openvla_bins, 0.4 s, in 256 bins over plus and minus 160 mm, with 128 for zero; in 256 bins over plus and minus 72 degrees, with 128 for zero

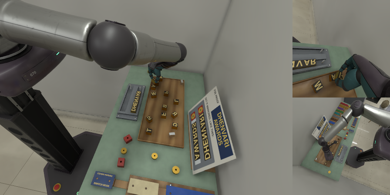R 42 -101 812, -1 68 74, -60 -59 53, 11, tips 15 27 125, 15 63 126, 7 44 67, -10 41 59, -21 41 54. Base. Camera 610, 1 -68 -73

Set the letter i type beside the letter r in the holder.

88 142 118 128 96 93 0 128 128 128 128 128 128 128 128 128 128 128 128 128 128 128 128 128 128
